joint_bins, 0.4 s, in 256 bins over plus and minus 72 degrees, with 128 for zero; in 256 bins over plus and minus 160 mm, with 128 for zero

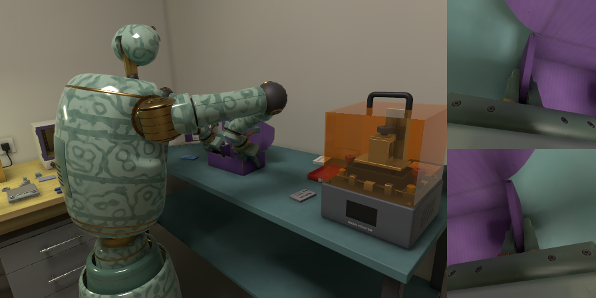R joints 113 23 -121 111 -155 71 -101, 571 -72 27, 58 8 -81, 15 -99 1, 9. L joints 107 31 -116 120 69 -93 138, 543 136 26, 59 10 -80, 15 -99 -1, 9. Torso joints 195. Base. Camera -166 -934 435, 53 80 -28, 82 -57 -7

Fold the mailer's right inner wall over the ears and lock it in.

128 128 128 128 128 128 128 56 128 128 128 128 128 128 128 15 128 128 128 128
